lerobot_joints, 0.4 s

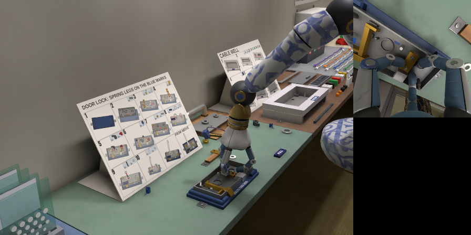R joints -64 48 -35 101 43 38 102, 458 305 845, 9 6 -99, -13 -99 -7, 32, tips 0 -25 133, 21 12 133, -20 12 132. Torso joints 550. Base. Camera 143 1299 1426, 42 -83 -36, -90 -44 -2
{"j1.pos": -63.8, "j2.pos": 48.4, "j3.pos": -35.3, "j4.pos": 101.4, "j5.pos": 43.3, "j6.pos": 37.6, "j7.pos": 102.4, "grip.pos": 22, "thumb_x.pos": 0.0, "thumb_y.pos": -25.0, "thumb_z.pos": 132.9, "index_x.pos": 20.6, "index_y.pos": 11.9, "index_z.pos": 132.6, "middle_x.pos": -19.6, "middle_y.pos": 12.0, "middle_z.pos": 132.3, "t1.pos": 549.7, "forward.pos": 0.0, "left.pos": 0.0, "turn_left.pos": 0.0}

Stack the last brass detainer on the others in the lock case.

{"j1.pos": -64.5, "j2.pos": 47.0, "j3.pos": -36.4, "j4.pos": 101.6, "j5.pos": 42.2, "j6.pos": 38.8, "j7.pos": 103.2, "grip.pos": 32, "thumb_x.pos": 0.0, "thumb_y.pos": -30.5, "thumb_z.pos": 132.9, "index_x.pos": 26.1, "index_y.pos": 15.4, "index_z.pos": 132.6, "middle_x.pos": -29.6, "middle_y.pos": 15.9, "middle_z.pos": 132.9, "t1.pos": 549.8, "forward.pos": 0.0, "left.pos": 0.0, "turn_left.pos": 0.0}
